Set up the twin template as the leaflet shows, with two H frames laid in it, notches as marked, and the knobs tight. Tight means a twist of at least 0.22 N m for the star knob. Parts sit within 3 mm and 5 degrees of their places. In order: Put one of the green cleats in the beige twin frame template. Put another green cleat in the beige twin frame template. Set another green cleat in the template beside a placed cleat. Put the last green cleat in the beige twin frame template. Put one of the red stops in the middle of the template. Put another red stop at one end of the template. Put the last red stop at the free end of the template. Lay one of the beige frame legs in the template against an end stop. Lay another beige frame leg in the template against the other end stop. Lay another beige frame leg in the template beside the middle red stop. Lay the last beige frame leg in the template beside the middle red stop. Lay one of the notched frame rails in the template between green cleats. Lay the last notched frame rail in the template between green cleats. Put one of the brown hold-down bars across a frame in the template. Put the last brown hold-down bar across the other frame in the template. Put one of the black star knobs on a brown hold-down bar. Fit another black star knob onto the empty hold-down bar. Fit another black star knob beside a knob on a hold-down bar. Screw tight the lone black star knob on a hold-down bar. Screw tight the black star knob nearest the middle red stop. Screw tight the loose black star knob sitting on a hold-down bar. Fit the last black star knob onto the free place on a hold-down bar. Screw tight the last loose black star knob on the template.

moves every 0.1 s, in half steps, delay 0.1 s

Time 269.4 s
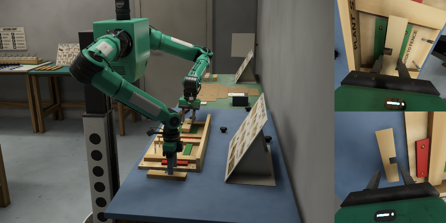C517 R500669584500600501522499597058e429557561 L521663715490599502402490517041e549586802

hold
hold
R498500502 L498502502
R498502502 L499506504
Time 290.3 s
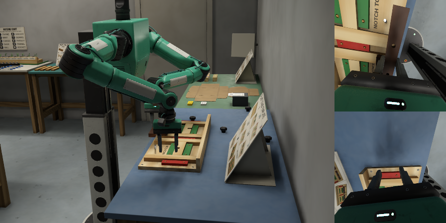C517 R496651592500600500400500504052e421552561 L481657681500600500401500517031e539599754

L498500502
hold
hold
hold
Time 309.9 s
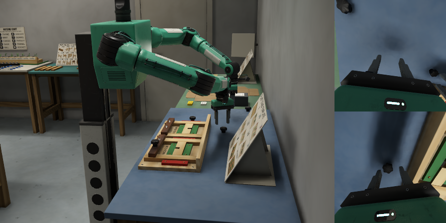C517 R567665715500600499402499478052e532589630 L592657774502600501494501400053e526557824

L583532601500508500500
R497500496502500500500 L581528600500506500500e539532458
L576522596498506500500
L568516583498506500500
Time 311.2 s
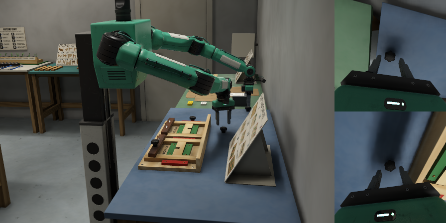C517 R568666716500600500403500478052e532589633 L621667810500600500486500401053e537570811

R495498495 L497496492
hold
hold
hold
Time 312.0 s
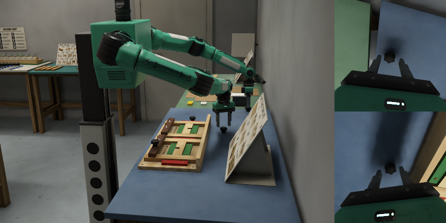C517 R569669715500600500402500478052e532590632 L621670810500600500485500401053e537571810

R498526498 L496524499
hold
hold
R498496498500500498470 L496496499502500498469
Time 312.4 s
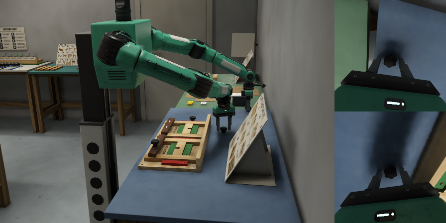C517 R569674715500600500402500478052e530592633 L621675810500600500485500401053e538575807

hold
L498496498500500500500
hold
hold
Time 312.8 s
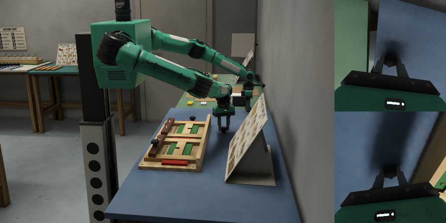C517 R569674715501600499402500479034e530592633 L621675810500600500485500401035e538575808

hold
L496496499
hold
hold
L496494499
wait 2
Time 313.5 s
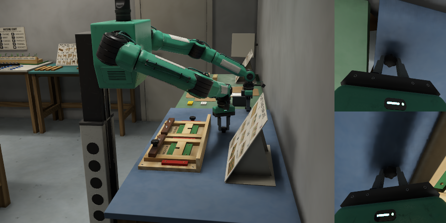C517 R569674715500600499402500479034e530592633 L620674810500600500485500401035e538575808

hold
R496490499 L496492499
R496480499500498500500 L494484497
R491462493500490500500 L482466488500496500500e494474517
R482444486500480500500 L468452476500492500500
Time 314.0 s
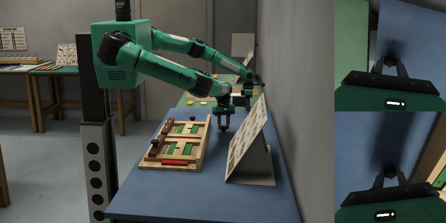C517 R569671715500600499403500477034e531591633 L620673810500600500485500401035e537574809

R466434472500458500500 L439442456500484500500
R448432461500436502500 L410440434500476500500
R439440452500424502500 L394442422500472500500
R434452451498416502500 L387448417500472502500
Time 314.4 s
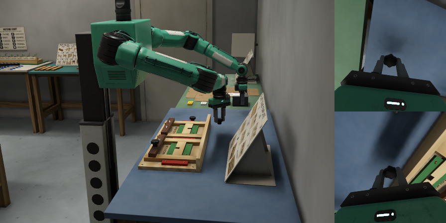C517 R561658709501600500417501445034e534584623 L606662800501600500498500400035e529563821

R434472449498414500500 L387466417498470502500e459472536
R434488449498414502500 L387484417498470502500
R434498449498414502500 L387494417498470502500
R434498449500412502500 L387496415500470502500
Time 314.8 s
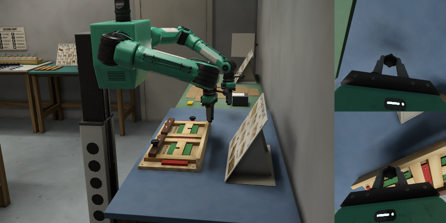C517 R547653698500600500464500407034e535578609 L583656782501600500520500402035e518556831

R432498449500414500500 L387500417500470502500
R432500447498414500500 L387500417500470502500
R434500449498414500500 L387500417498470502500
R434500449498414500500 L387500417498470502500e513512490
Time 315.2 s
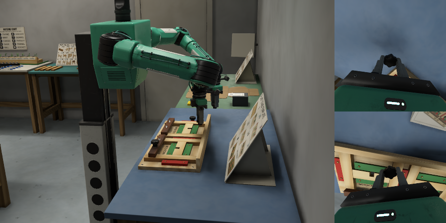C517 R534653687501600500527500404034e534573599 L560656765501600501541500409035e514557833

R434502449498414500500 L387498417500470500500e524514483
R432504449498416502500 L389498417500470500500e531520477
R439504454500422502500 L398498423500472500500e535528473
R446504459500432500500 L410500434500476502500e538530468
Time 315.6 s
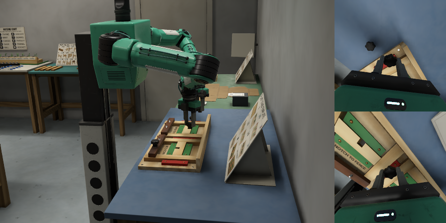C517 R520654677500600500578500437034e533567592 L537656748501600500559500419035e518561830

R464504473500454500500 L437500454500484502500
R480502485498476500500 L464498475498490500500
R491500495498490500500 L486498490
R496498499
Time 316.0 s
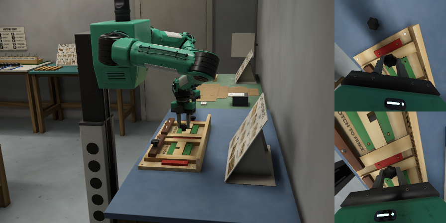C517 R514655672500600500593500462034e532564589 L526656739500600500568500426035e523566825

L498498498
hold
hold
hold
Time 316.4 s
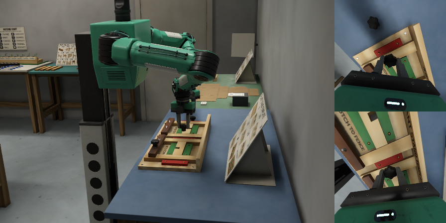C517 R514655672500600499593500463034e532564589 L526656739500600499568499426035e523566825

L500500498
hold
L498500498
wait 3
B497497500
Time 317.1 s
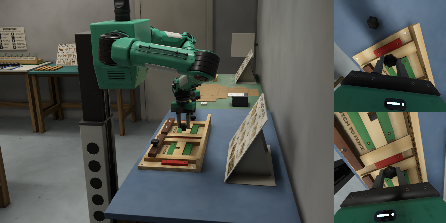C517 R514655672500600499593500463034e532564589 L526656739500600499568499426035e523566825

B487491500
L495498497502500500500 B474482500
B463474500
R487496494502500498500 B457470501
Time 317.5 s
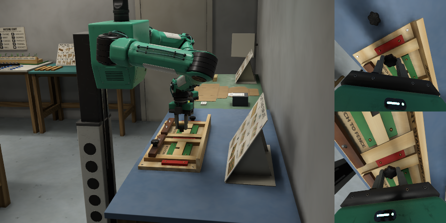C517 R509655670499600499593500463034e526564586 L522657737500600500568500426035e518566822

L495496497 B456469501
B461473500
B471480500
B485489500
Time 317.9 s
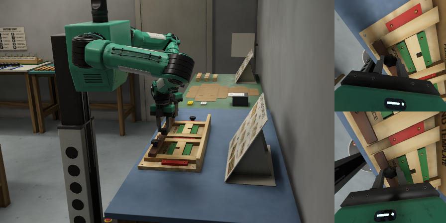C517 R488655659501600500593499463034e507564577 L500655727501600500568500426035e498566813

hold
hold
hold
hold
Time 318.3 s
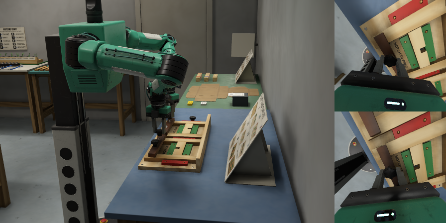C517 R485655658500600500593500463034e503564574 L498656725500600500568500426035e494566811

hold
hold
hold
hold
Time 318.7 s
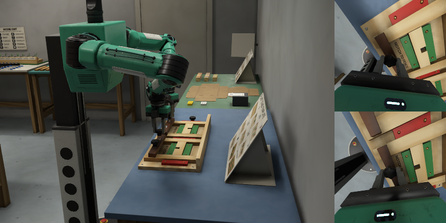C517 R484655658500600500593500463034e503564575 L497656725500600500568500426035e494566811

hold
hold
R495498497 L496498499
R495500493 L495500497
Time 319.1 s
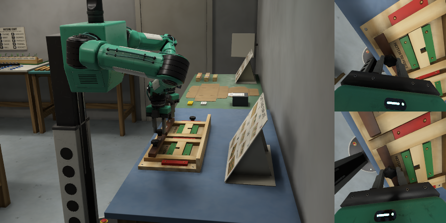C517 R485655658500600500593500463034e503564575 L497656725500600500568500426035e494566811

R495502491 L495504497
R495504493 L495506497
R495506495 L495506497
R497508496 L496506499
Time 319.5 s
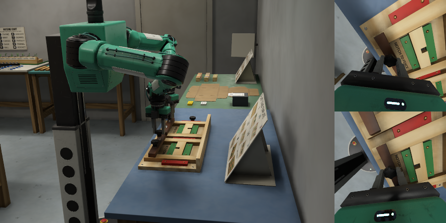C517 R484656657500600500593500463034e503564574 L497657725500600500568500426035e494567811

R498508498 L496506499
R498508498 L498504498
R498508498 L498504498
R498508498 L498504498
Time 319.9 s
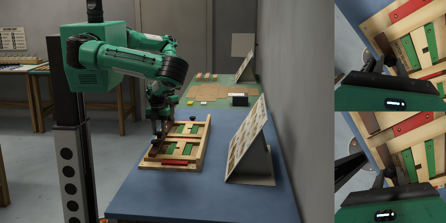C517 R484657657500600500593500463034e502566574 L496659725500600500568500426035e495568810

R498506498 L498504500
hold
L498498498
hold
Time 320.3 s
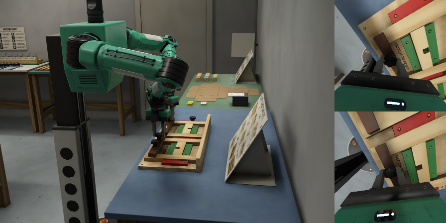C517 R484659657500600500593500463034e502566574 L497660725500600500568500426035e495568810

hold
R498498498500548500500 L498498498500546500500
R498498498500594500500 L498498500500592500500e517478490
R498498498502616500500 L498498500500612500500
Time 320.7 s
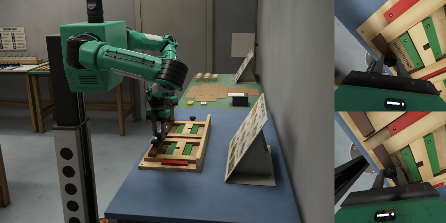C517 R484659657500600500582500443034e502568573 L497660725500600500550500413035e495568810

R497498496502616500500 L498498500502612500500
R497498496500616500500 L498498500502612500500e520476487
R497498496502616500500 L498498500500612500500e509488493
R497498496502616500500 L498498500502612500500
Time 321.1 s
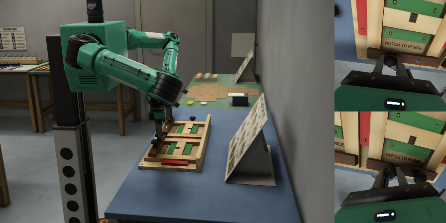C517 R484659657500600500512500401034e496580568 L497660725500600500471500404035e499563808

R497498496502616500500 L498498500502614498500e502502498
R497498496502616500500 L500498500500614500500e498500502
R495498497502616500500 L500498500500614500500e496504503
R495498497502616498500 L500498500500614498500
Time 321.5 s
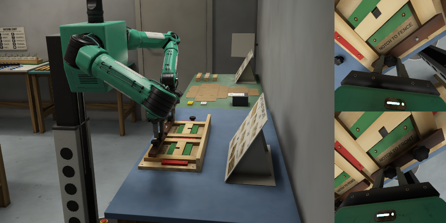C517 R484659656500600499434499425034e490591565 L497660725500600500410500457035e499562808

R495500497502618498500 L500498498500614498500e502500498
R495500497502616498500 L500498498500612498500
R495500497502616498500 L500498498500612498500e500504498
R495500497502618498500 L500498498500614498500
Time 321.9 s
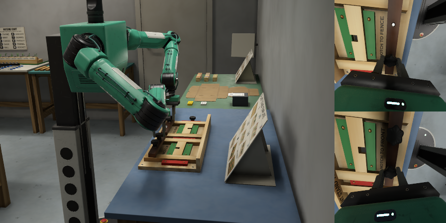C517 R484659657499600499400499500034e482602564 L497660725500600500407500536035e499562807

R495500497502618498500 L500498498500614498500e498504500
R495500497502614498500 L500498498500614498500
R495500497500616498500e461542508 L500498498500616498500e498504500
R495500497500618498500e477526505 L498498498500614498500
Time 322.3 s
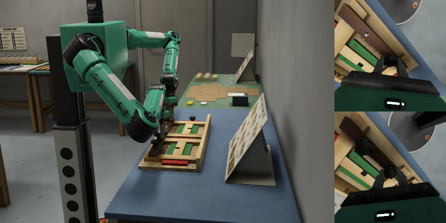C517 R484659657499600500434500575034e473614565 L497660725500600500464500593035e500562807

R495500497500616498500e492508501 L498498498500612498500e498504502
R495500497500616498500e502498498 L497498496500614500500e498502500
R495500497500616498500e500500500 L497498496500606500500e496504503
R497500496500616498500e498502500 L498498498500568498500
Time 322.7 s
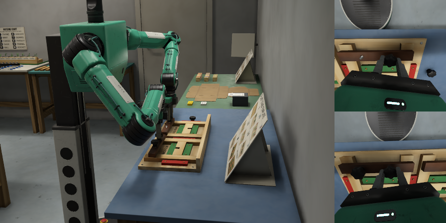C517 R484659657500600500512500599034e470617566 L497660725500600501544499590035e500562807

R497500496500608498500e504498499
R497500496500568498500 L498498498500504500500
R497500496500526498500
hold
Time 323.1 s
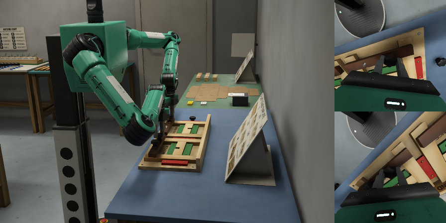C517 R484659657500600500568500574034e470617566 L497660725500600501561499579035e500562807

hold
R498498498500500500500
hold
hold
hold
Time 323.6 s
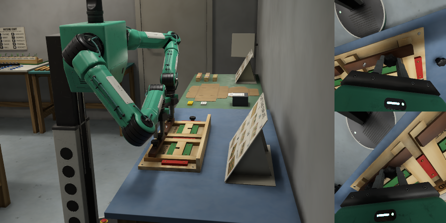C517 R484659657499600500569500572034e470618566 L497660725500600501561499579035e500562807

R498498498500500500500
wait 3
R498498498500498500515 L498498498500500500515
R497500496500496500512 L498498498500498500512
R495500497500486498500 L498498498500488500500
R496498499500446498500 L498498498500448500500
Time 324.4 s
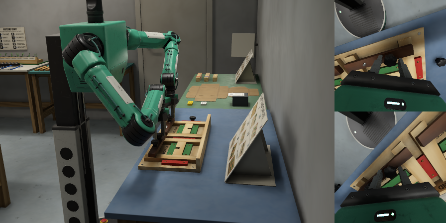C517 R484659657499600500567501574046e470617566 L497660725500600501560499580047e500562807

R498498498500404500500 L498498498500404500500
R500498498500384500500 L498498500500382500500
R498498498500380500500 L498498500500380498500
R498498500500378500500 L498498498500380498500e485520508
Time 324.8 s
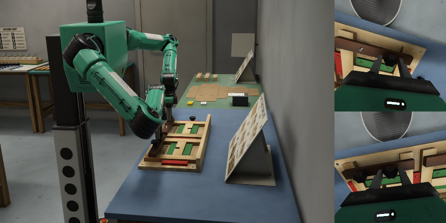C517 R484659656500600500506500600046e476610564 L497660725500600500497499600047e496566809

R498498498500376500500 L496498499500378500500
R498498498500378500500 L498498498500378500500
R498498500500380500500e541440504 L498498498500378500500
R498498500500378500500 L498498498500378500500
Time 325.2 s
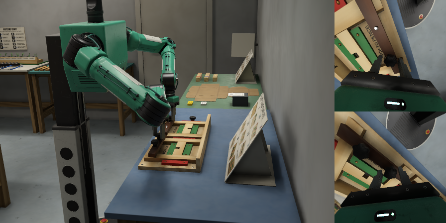C517 R484659656500600500426500568046e485598564 L497660725500600500421500561047e493571811

R500498498498378500500 L498498498500378500500e489516506
R498498498498378500500 L498500498500378500500
R498498500500378500500 L498498498500378500500
R498498498500380500500 L498498498500380500500
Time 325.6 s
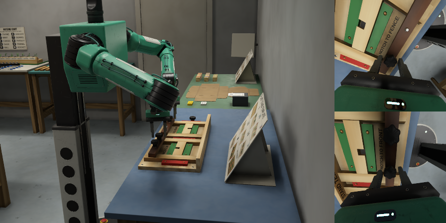C517 R484659656500600500401500485046e493586566 L497660725500600500403500476047e490575812

R498498498500380500500 L498498498500380500500e489514506
R498498498498380500500 L498498498500380500500
R498498498498378500500e528440528 L498498498500378500500
R498498500500378500500 L496498499500378500500
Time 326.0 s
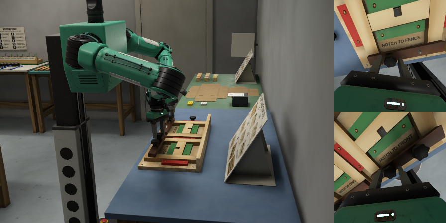C517 R484659656500600500448500414046e499574570 L497660725500600500456500410047e486578813

R498498498500378500500 L498498498500378500500
R498498498500378500500 L498498498500378500500e490514501
R498498498498380500500 L498498498500380500500
R498498498498378498500e521438546 L498498498500378500500
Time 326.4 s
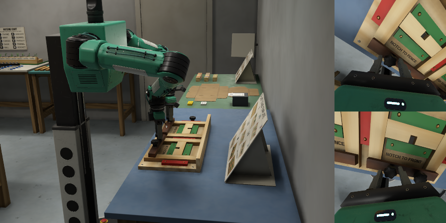C517 R484659656500600500533500406046e504562576 L497660725500600500542500409047e483582814

R498498498500386498476 L498500498500386500476
R498498498500428500500 L498500498500428500500
R498498498500482500500 L498498498500482498500
R496498501500546500500 L499498496500546498500
